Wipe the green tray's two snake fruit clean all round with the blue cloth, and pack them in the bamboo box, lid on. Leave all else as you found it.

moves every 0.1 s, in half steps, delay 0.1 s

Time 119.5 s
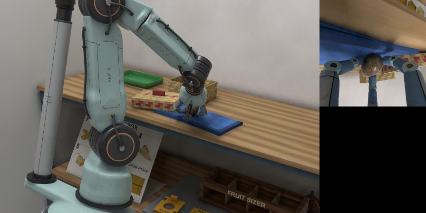C520 R532625587500574568427454550043t500470646i526515646m475514646e465530521

R518498504472492520500
R516498506470492520500
R516500508470492520500
R516500508470492522500
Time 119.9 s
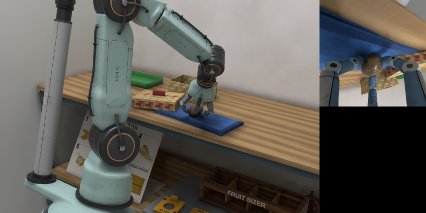C520 R535625588485585550430455556043t500470646i526515646m475514646e477530525

R516500508472492522500
R514502508472492522500
R514502508472492522500
R514502508472492522500i489491496
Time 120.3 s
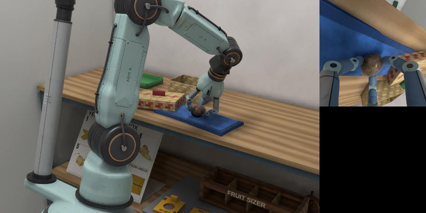C520 R538625589468590529434457561043t500470646i526515646m475514646e491534533

R514502508472492522500
R514502510472492522500
R514502508474492522500
R514502508474492522500
